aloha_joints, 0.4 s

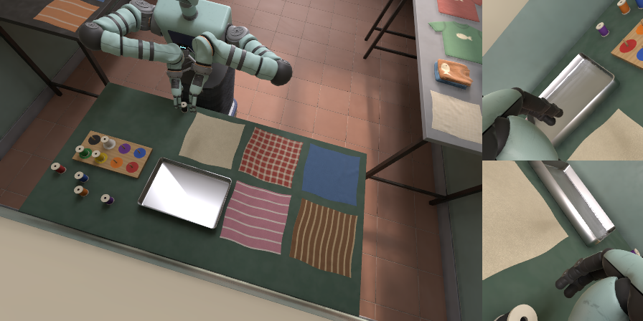R joints 122 37 -88 131 -149 100 -98, 405 34 861, 0 0 -100, 97 23 0, 49, tips 13 9 105, 18 70 106, 4 70 105. L joints 106 74 -50 128 122 -120 117, 485 162 1013, 0 0 -100, -100 0 0, 81, tips 13 10 103, 18 -89 104, 3 -89 105. Torso joints 119. Base. Camera 1029 430 1754, -42 -4 -91, -26 96 8
[1.850, 1.298, -0.881, 2.230, 2.125, -2.090, 2.047, 1.00, 0.013, 0.010, 0.103, 0.018, -0.089, 0.104, 0.003, -0.089, 0.105, 2.138, 0.642, -1.538, 2.294, -2.604, 1.753, -1.707, 0.61, 0.013, 0.009, 0.105, 0.018, 0.070, 0.106, 0.004, 0.070, 0.105, 0.119, 0.000, 0.000, 0.000]

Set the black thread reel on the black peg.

[1.851, 1.298, -0.881, 2.229, 2.125, -2.091, 2.047, 1.00, 0.013, 0.010, 0.103, 0.018, -0.089, 0.104, 0.003, -0.089, 0.105, 2.138, 0.598, -1.545, 2.303, -2.626, 1.765, -1.673, 0.61, 0.013, 0.009, 0.105, 0.018, 0.070, 0.106, 0.004, 0.071, 0.106, 0.119, 0.000, 0.000, 0.000]
